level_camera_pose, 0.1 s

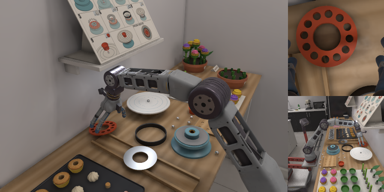R -177 596 879, -24 95 19, 67 2 75, 126, tips 19 -82 142, 18 81 143, -18 81 143, -18 -81 143. Camera 652, -1 47 88, 100 2 0
R456649470476595519567502575126t500500500i500500500m500500500r500500500

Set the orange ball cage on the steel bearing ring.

R447651473475594523573502568126
